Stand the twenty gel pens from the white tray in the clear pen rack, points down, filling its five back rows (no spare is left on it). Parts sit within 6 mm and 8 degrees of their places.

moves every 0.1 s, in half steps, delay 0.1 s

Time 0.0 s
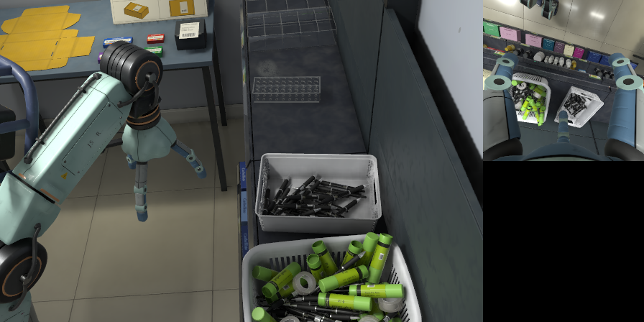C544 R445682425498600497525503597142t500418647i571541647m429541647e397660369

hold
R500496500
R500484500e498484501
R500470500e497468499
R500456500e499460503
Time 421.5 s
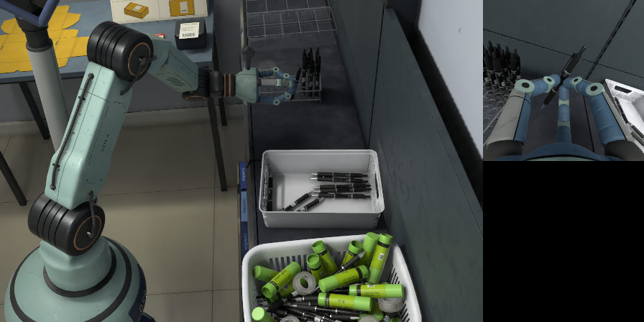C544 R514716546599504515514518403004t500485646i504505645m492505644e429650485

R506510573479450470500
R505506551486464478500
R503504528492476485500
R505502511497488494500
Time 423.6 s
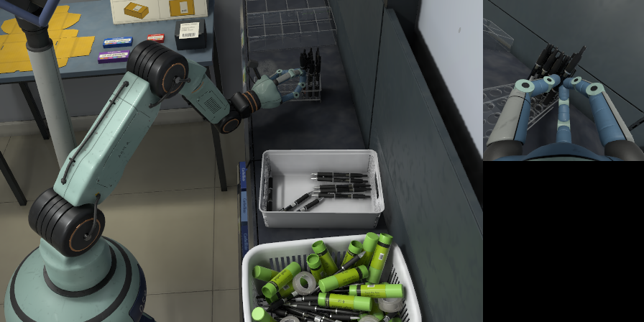C544 R522727566587488548548496413004t500485646i504505645m492505644e441665492

R502516500495500510500
R502514502
R502510502
R502508500500500502500
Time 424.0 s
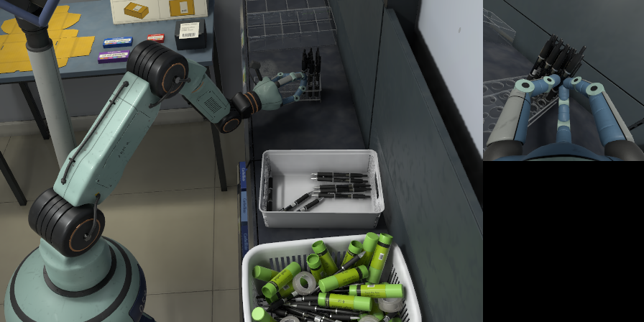C544 R523730566587493549548496413004t500485646i504505645m492505644e441665492

R500504500
hold
hold
hold
Rt500504499i496497498m503498499
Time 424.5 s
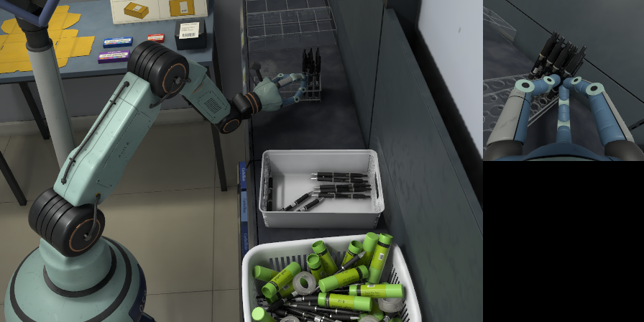C544 R523731566587493549549497413004t500485646i504505645m492505644e441665492

Rt500499500i499500500m501500500
Rt500498500i502501500m498501500
Rt500496500i504502500m496502500
Rt500495500i509504500m495503500
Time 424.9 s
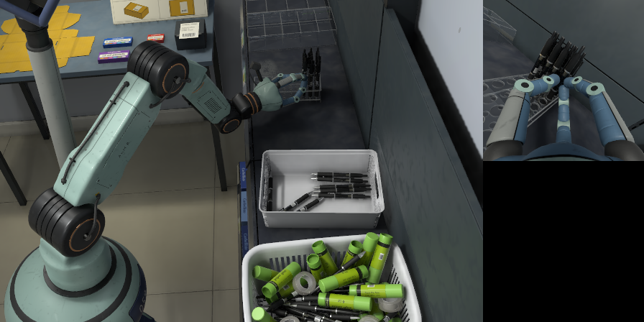C544 R523731566587493549549497413008t500483647i506506646m491506645e441665492

Rt500498500i509504500m494503501
Ri508503501
Rm496502502
R498500498m498501501
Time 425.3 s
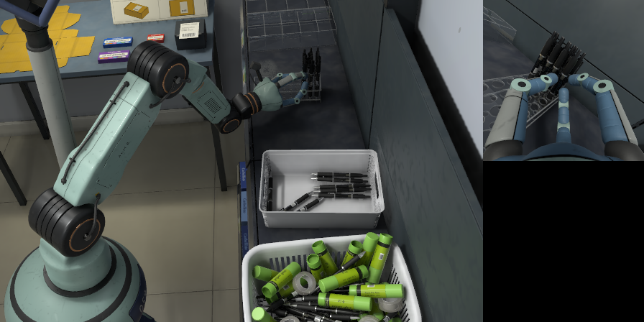C544 R523731566587493549549497413020t500481647i515510646m485509646e441665492

R494500495i501500500
R487498491m499500500
R476496483500502500500
R471490469504510504500
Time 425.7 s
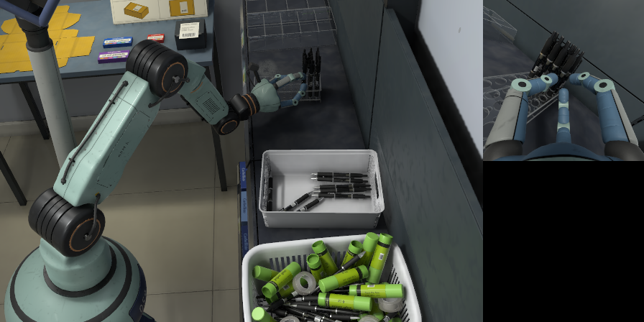C544 R520730564587494548548497412021t500481647i516510646m484509646e440663492

R473486451507522511500
R481482432514538518500
R491482415520552522500
R498484403525562527500
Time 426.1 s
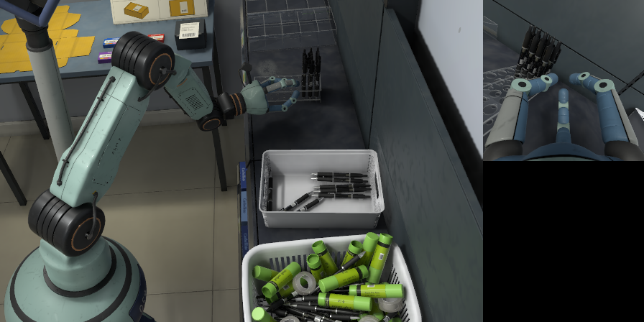C544 R515727549597501524524510404022t500481647i516510646m483509646e433656489

R503484400531568531500
R502486402537570532500
R502486404541570530500
R504488408545570531500
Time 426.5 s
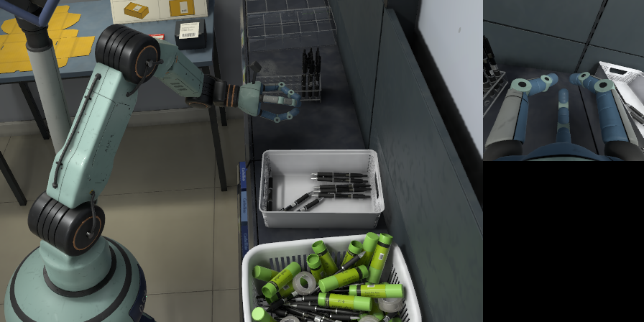C544 R515725527595523479472535411022t500481647i516510646m483509646e428649485

R505488412549570531500
R505488414551570532500
R505490414553568530500
R507488416555568528500
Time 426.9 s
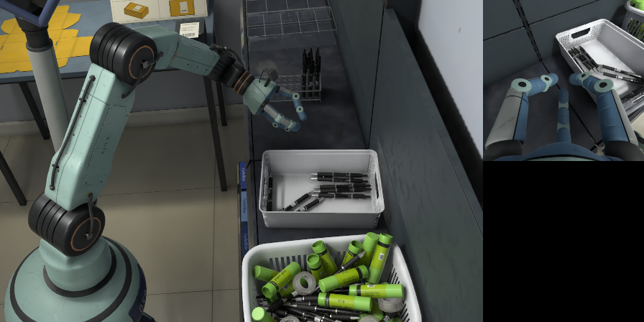C544 R515724507568556452427550454022t500481647i516510646m483509646e430644476

R507488416555566528500
R507488416556566526500
R505488414556566524500
R505490414556568524500
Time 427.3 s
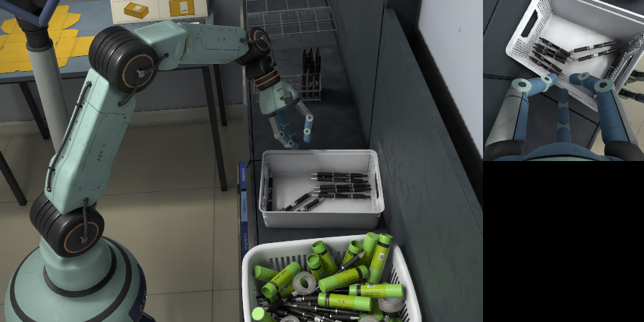C544 R515722489531585458410541516022t500481647i516510646m483509646e433640463

R503490414558566524500
R504490420554562520500
R503490430547556515500
R503490448537544512500
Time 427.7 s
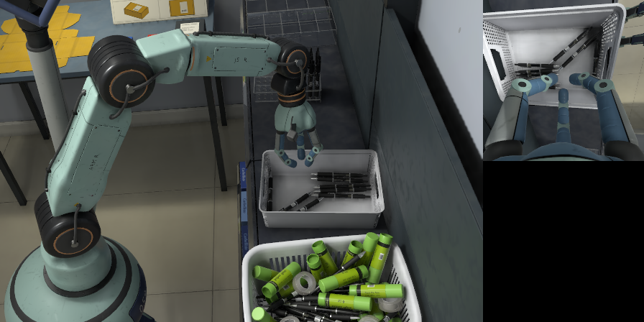C544 R515720473505599488426512566022t500481647i516510646m483509646e434637449

R504492466525528509500
R502496482514516503500
R501500492
R498500498500502500500
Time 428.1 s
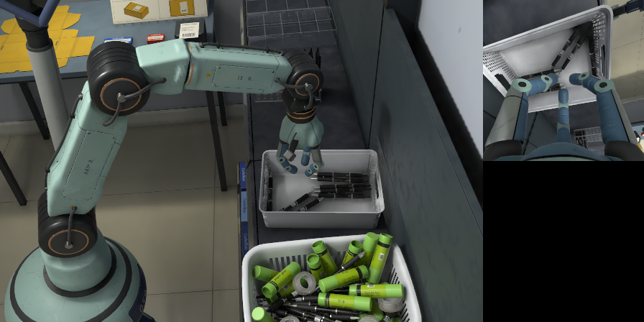C544 R515719468501600500436500577022t500481647i516510646m483509646e434636445

hold
hold
R498516498502498502500
R497536492504498504500
R494560483507500507500
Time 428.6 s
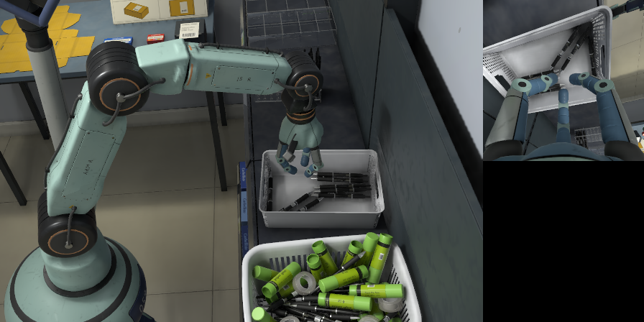C544 R514722468500600501436499577022t500481647i516510646m483509646e435637445

R490580479509500509500
R488584481509500507500
R490580483506500505500
R491562489
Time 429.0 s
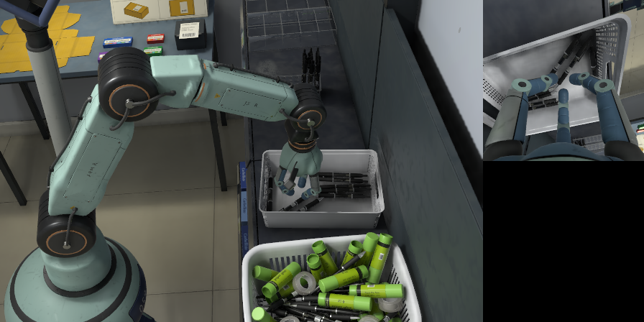C544 R512738464494600507436491577022t500481647i516510646m483509646e440640443

R492544495498496498500
R488526495493488493500
R485516494489484489500
R488510497491488491500
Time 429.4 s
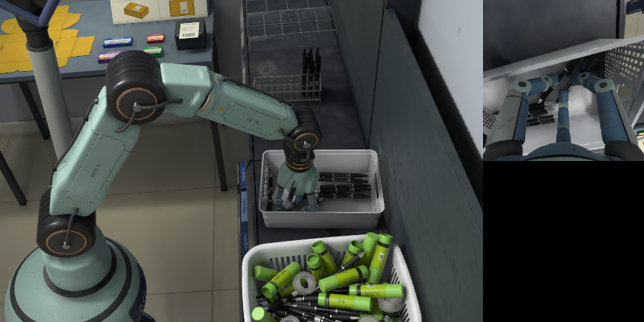C544 R510747462496600504432495573022t500481647i516510646m483509646e439640444

R494506497494494495500
R498504498
Rt500499500
R500502500500500500500i501499500
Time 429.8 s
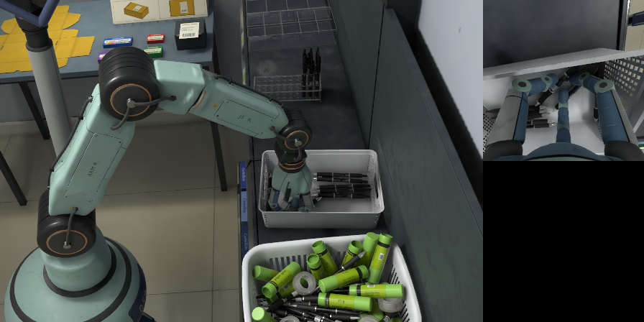C544 R509748462500600500429500570021t500481646i516510646m483509646e438639444

hold
Rt500504500i497497500m504498500
hold
Rt500502500
Rt500499500i496497500m504498500
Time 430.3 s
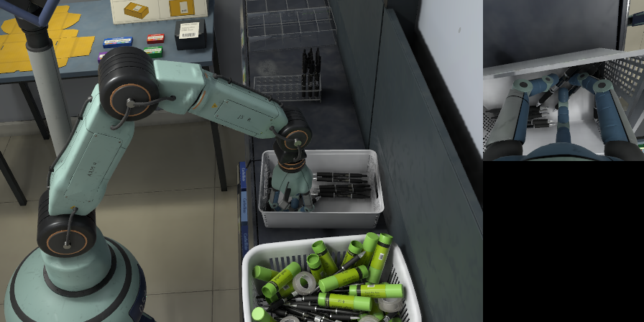C544 R509748462500600500429500570017t500483647i514509647m487507646e438639444

Rt500498500i496497500m504498500
Ri496497500m504498500
Ri496497500m504498500
Ri496497500m504498500
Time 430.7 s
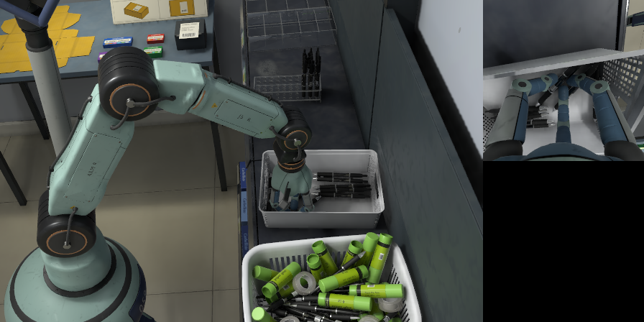C544 R509748462500600500429500570012t500481647i511507647m491505646e438639444

Ri496497500m504498500
Ri495497500m504498500
Ri495497500m504498500
Rt500502499i498498499m501499499
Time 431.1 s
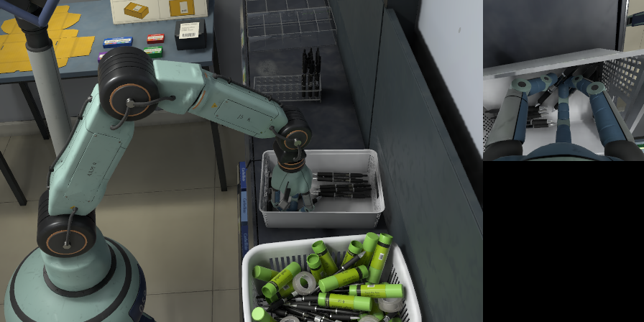C544 R509748462500600500429500570008t500480647i507505647m494504647e438639444

Rt500506498i495496496m505497496
Rt500509496i491494493m509495493
Rm510495494
Rt500508497
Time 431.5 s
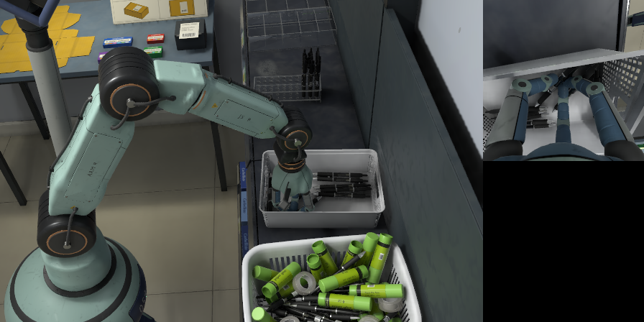C544 R509748462500600500429500570005t500482646i506504646m494503646e438639444

R500502500
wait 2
R500496500
R500484500
R502460500
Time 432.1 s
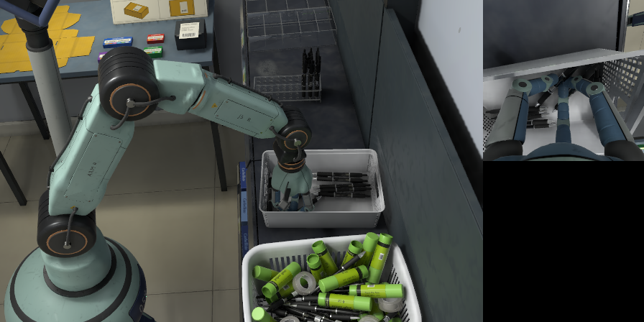C544 R509747462500600500429500570005t500482647i506504646m495503646e437638444

R502436498
R500418498
R500412500
R500428500i491495495
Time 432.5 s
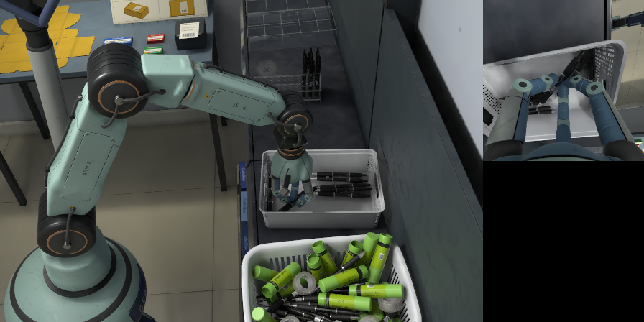C544 R509733462500600500429500570001t500486645i507502645m495501645e431635443

R500454500t500503498
R500478500t500500502i497501501m501502501
hold
Rt500501502
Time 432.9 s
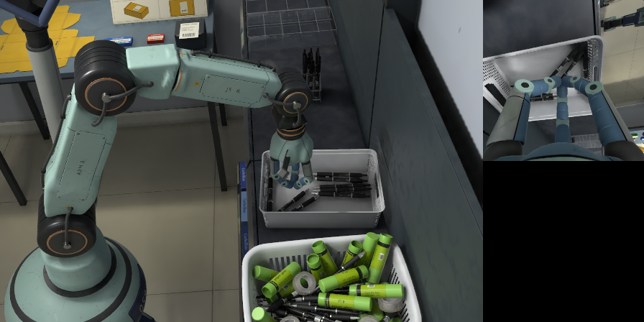C544 R509724462500600500429500570001t500487645i507502647m494501646e429634442

Rt500504501
R500500502t500497500i507505499m493506499
R501496514t500490500i512508499m487509500
R499490528500502500500m488508500
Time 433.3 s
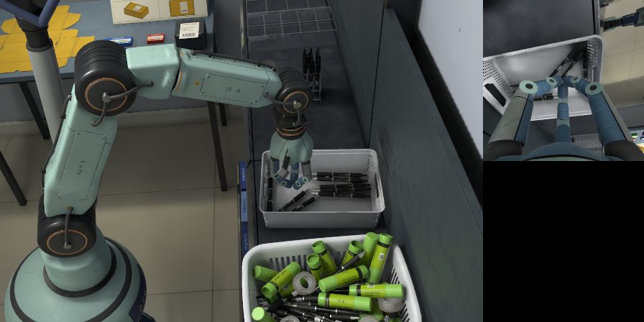C544 R509723463500600500429500570010t500485647i511506646m489506646e429634442

R498486540500504500500
R497484548500504500500
R497484544
R496488534500502500500
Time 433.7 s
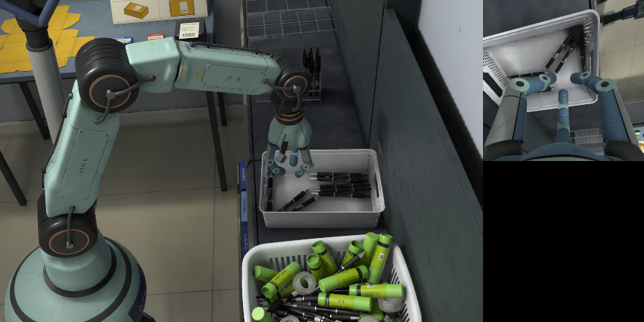C544 R509720472500600500430500572027t500478647i518511646m481511647e430634445

R498494520
hold
R500500500
hold
R500502500t500501500m501500500
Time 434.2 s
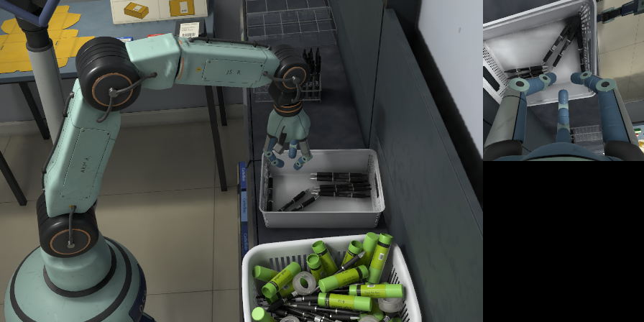C544 R508719474500600500431500572027t500478647i519511647m481511647e430634446

R502512500t500504498i496497498m506497497
R504528498t500502500i498499500m502499500
R506550499500502500500t500503499i496498499m504498498
R508568499t500505498i494496497m506497497
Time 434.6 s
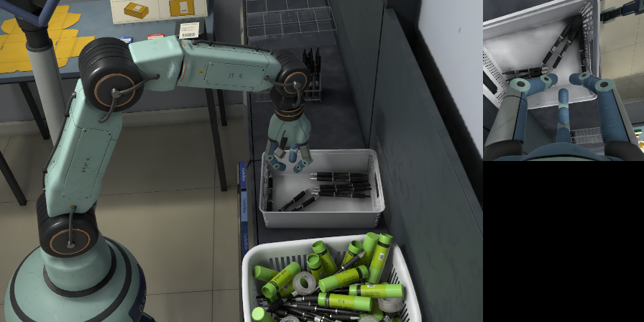C544 R509725474500600500431500573021t500481646i516510646m484509646e432636447

R508578499t500501500i499499500m501499500
R508580499t500498501i502501501m498501501
R504568498500502500500m496502503
R502552498t500498501
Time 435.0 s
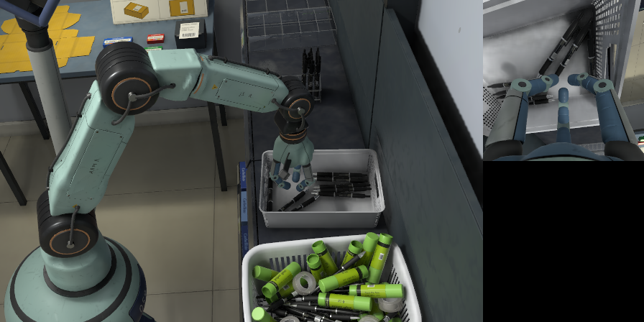C544 R511742474499600500432500573020t500481646i516509646m485509646e438640448

R500536498
R500524500
R500516500
R500508500
